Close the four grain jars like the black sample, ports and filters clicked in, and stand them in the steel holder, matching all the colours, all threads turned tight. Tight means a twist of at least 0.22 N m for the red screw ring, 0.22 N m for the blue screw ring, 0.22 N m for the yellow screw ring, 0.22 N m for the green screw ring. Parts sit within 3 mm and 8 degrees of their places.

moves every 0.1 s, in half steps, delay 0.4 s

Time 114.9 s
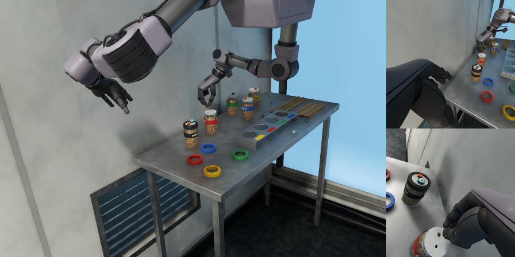C523 R508630634500600499401500484000t515540623i521553625m505554625r488543556l472540551e583579581 L438589524549587508516500401096t515512623i526395624m505394625r484394622l460398603e465531433

R500518497500502500500
R500514500
hold
hold
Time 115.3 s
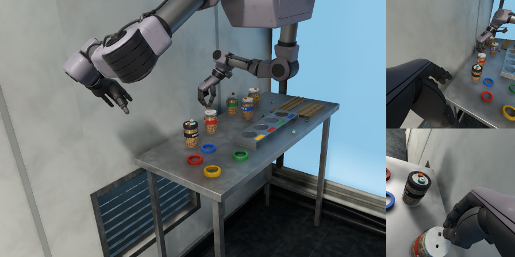C523 R508632634500600499401500484000t515540623i521553625m505554625r488543556l472540551e583579581 L438589524549587508516500401096t515512623i526395624m505394625r484394622l460398603e465531433

Rt499504498
hold
hold
R500502500t500504499
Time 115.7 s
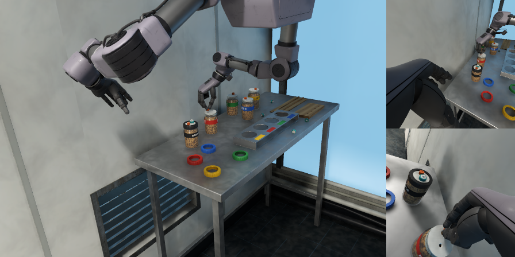C523 R508634634500600499401500484000t515540623i521553625m505554625r488543556l472540551e583579580 L438589524549587508516500401096t515512623i526395624m505394625r484394622l460398603e465531433

R500506500500498500500
R500510500
R500510500
R500510500
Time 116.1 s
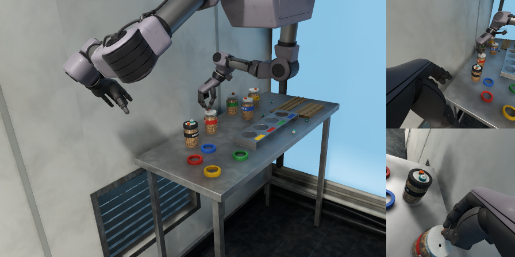C523 R508634634500600499401500484000t515540623i521553624m505554625r488543556l472540551e583579580 L438589524549587508516500401096t515512623i526395624m505394625r484394622l460398603e465531433

R500508500t500505499m500495498
R500500500t500507498i500497499m500495498
Rt500509497m500495498
hold
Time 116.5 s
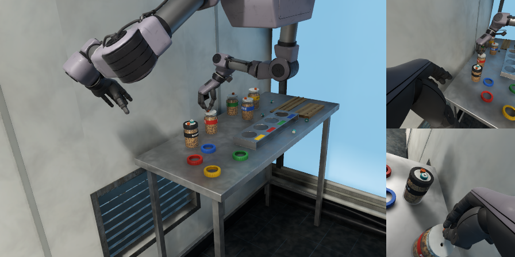C523 R508636634500600499401500484000t515539623i521553624m505553624r488543556l472540551e583579581 L438589524549587508516500401096t515512623i526395624m505394625r484394622l460398603e465531433

Ri500497499m500493497
hold
hold
hold
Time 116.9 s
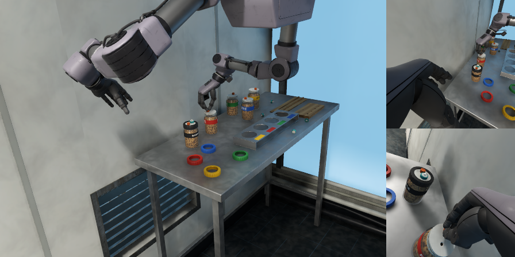C523 R508635634500600499401500484000t515540623i521552624m505553625r488543556l472540551e583579581 L438589524549587508516500401096t515512623i526395624m505394625r484394622l460398603e465531433

R500500500
R500494500
R503488500t501509497i500496499m500493496
R510476502500502500500
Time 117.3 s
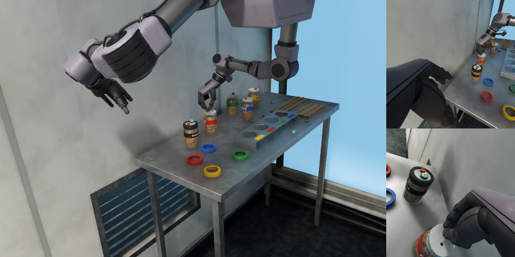C523 R508635634500600499401500484000t515540623i521552624m505553625r488543556l472540551e583579581 L438589524549587508516500401096t515512623i526395624m505394625r484394622l460398603e465531433

R525470504500506503500
R556488510500512506500t501510497i500496498m500492495
R587514514500518506500
R607540515500522508500
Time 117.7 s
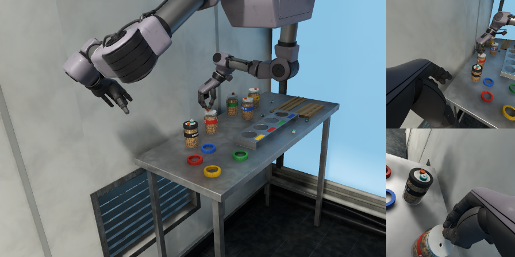C523 R509633634500600499401500484000t515540623i521552625m505553625r488543556l472540551e584579581 L438589523549587508516500401096t515512623i526395624m505394625r484394622l460398603e465531433

R610558515501526510500
R601574515501526510500
R577582512501524510500
R552584509503520509500
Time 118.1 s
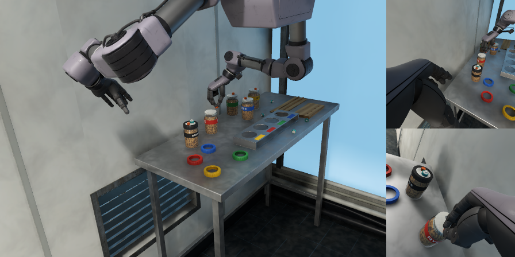C523 R524634637495600499400495496000t515540624i521552624m505553625r488543556l472540551e604578581 L438589524549587508516500401096t515512623i526395624m505394625r484394622l460398603e465531433

R531580504503516506500
R514564500501512504500
R503544500
R500522500500502500500
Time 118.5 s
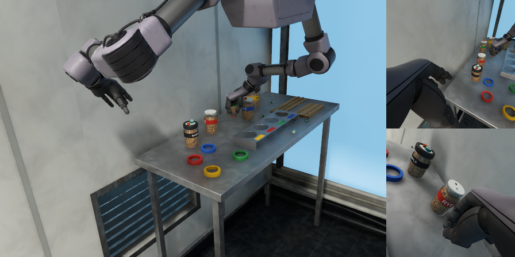C523 R541651639489599501402488513000t515540624i521552624m505553625r488543556l472540551e619573582 L438589524549587508516500401096t515512623i526395624m505394625r484394622l460398603e465531433

R500510500
hold
hold
hold
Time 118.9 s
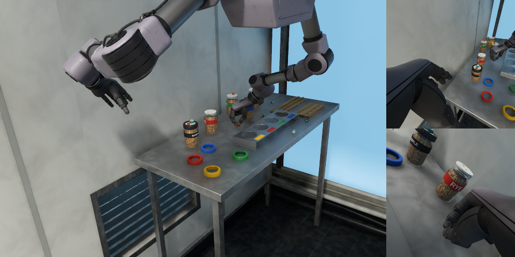C523 R543661639487599502403486518000t515540624i521552624m505553625r488543556l472540551e616574582 L438589524549587508516500401096t515512623i526395624m505394625r484394622l460398603e465531433

R500502500
R500504500
R500506500
R500508500
R500508500
R500508500
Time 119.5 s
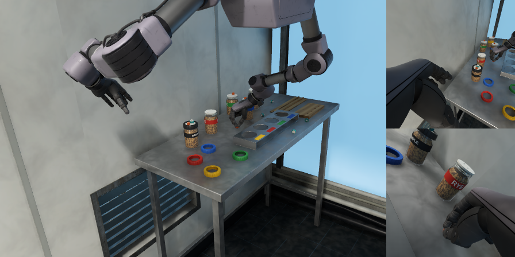C523 R543662639487599502403487519000t515540624i521552624m505553625r488543556l472540551e616574582 L438589524549587508516500401096t515512623i526395624m505394625r484394622l460398603e465531433

hold
R500502500
hold
hold
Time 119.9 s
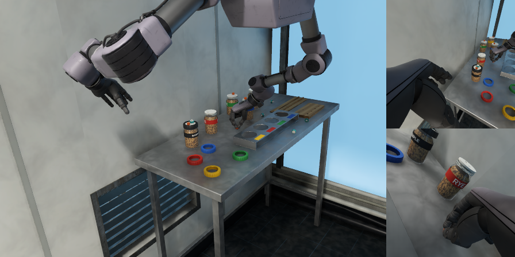C523 R543663639487599502403487518000t515540624i521552624m505553625r488543556l472540551e615575583 L438589524549587508516500401096t515512623i526395624m505394625r484394622l460398603e465531433

Rt500505498i500498499m500495497
Rt500501500i500501500m500500501
Rt500499500m500501500
Rt500499500i500501500m500501500
Rt500499500i500501500m500502500
Rt500498500i500502500m500502500
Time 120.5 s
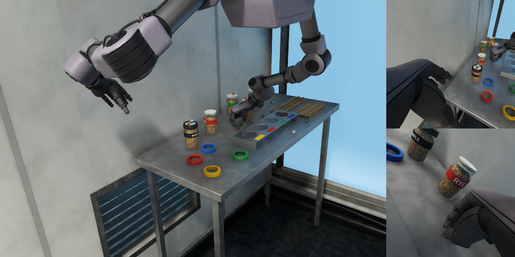C523 R543664639487599502403487518000t515540624i521553624m505553625r488543556l472540551e615575583 L438589524549587508516500401096t515512623i526395624m505394625r484394622l460398603e465531433

Rt500494500i501505500m500506500
Rt500489500i501509501m500511500r500498505l500499504
Ri501510501r500499505l501497505
Rt500494501r500499505l501498506
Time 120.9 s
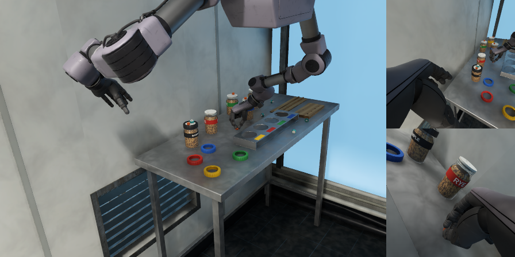C523 R543663639487599502403487518001t515539624i521554624m505555625r488543556l472540551e615575583 L438589524549587508516500401096t515512623i526395624m505394625r484394622l460398603e465531433

Rr500499505l500499505
Rr500499505
R500496500i500501500r500499504l500500502
R500488500l500500501
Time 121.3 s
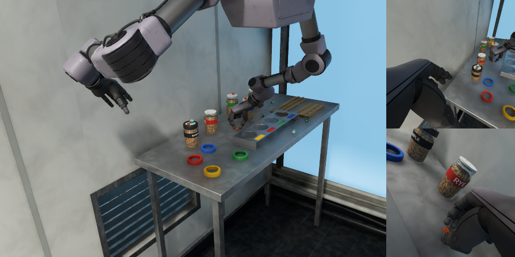C523 R543664639487599502403487518020t515529624i522563625m505565625r488541560l473538555e615575583 L438589524549587508516500401096t515512623i526395624m505394625r484394622l460398603e465531433

R499470499499498493500
R497456500498498486500
R496458501498500483500
R496468501498500486500
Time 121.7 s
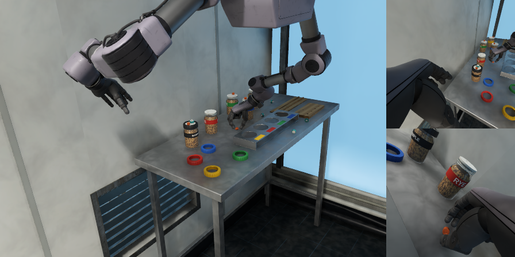C523 R543663639487599502403487518023t515528625i522566625m505566625r489540566l473538559e616575582 L438589524549587508516500401096t515512623i526395624m505394625r484394622l460398603e465531433

R497480500499500490500
hold
R500498500
R501500501499500499500
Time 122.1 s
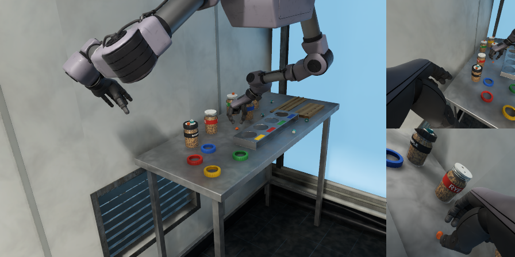C523 R543655639496600501402496518024t515528625i522566625m505566625r489540566l473538559e616575580 L438589524549587508516500401096t515512623i526395624m505394625r484394622l460398603e465531433

hold
hold
hold
Rt500496501i501506502m500496498
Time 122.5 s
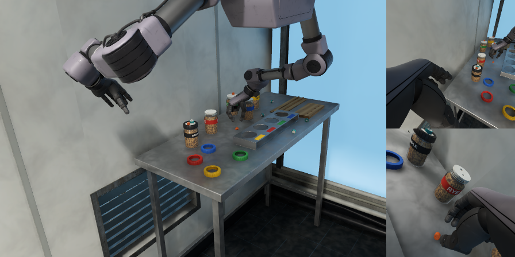C523 R543653639499600501402499518024t515528625i522566625m505566625r489540566l473538559e615575580 L438589524549587508516500401096t515512623i526395624m505394625r484394622l460398603e465531433

Rt500484502i502518503m500484486
Rt500470501i503530501m500479469
Rt500466497i503531497m500482460
Rt500475496i502521496m500494466
Rm500499480
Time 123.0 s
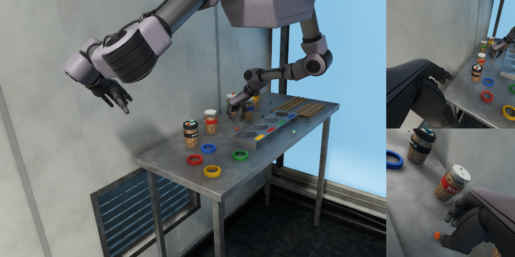C523 R543653639500600500402500518026t515526625i522569627m505564624r489540566l473538559e615575580 L438589524549587508516500401096t515512623i526395624m505394625r484394622l460398603e465531433

Rm500500492
Rm500500497
hold
Rm500500499
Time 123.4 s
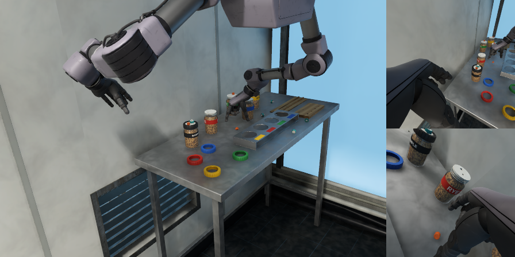C523 R543653639500600500402500518068t515491624i526603625m505544580r489540566l473538559e615575580 L438589524549587508516500401096t515512623i526395624m505394625r484394622l460398603e465531433

hold
R500498500t500507501i499493501
R499492499503498500500t500511501i499489501
R500484500504492502500t500513501i499487501
R500480497507482502500t500512500i499489500
R501478499510474502500t500511500i499490500
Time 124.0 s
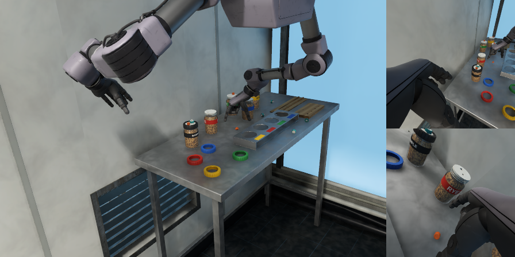C523 R543653639500600500402500518069t515489623i526603625m505544574r489540566l473538559e615575580 L438589524549587508516500401096t515512623i526395624m505394625r484394622l460398603e465531433

R502478496511470500500t500511500i499490500
R503478497510470502500t500511500i499489500
R504478499511470503500t500511500i499489500
R506480500511472503500t500510500i499489500
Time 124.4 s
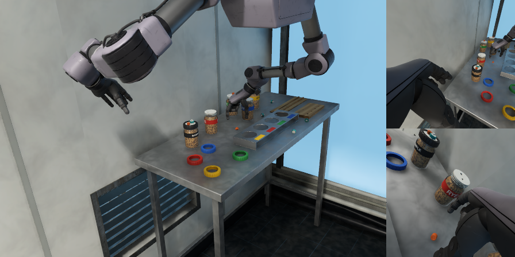C523 R543649639499600505400498506045t515505624i524587626m505543574r489540566l473538559e618574581 L438589524549587508516500401096t515512623i526395624m505394625r484394622l460398603e465531433

R509484497510472505500t500508500i499489500
R510492496508474506500t500507500i499495500
R510500496507478504500t500507500i499495500
R507508499507478504500t500502499i499495499
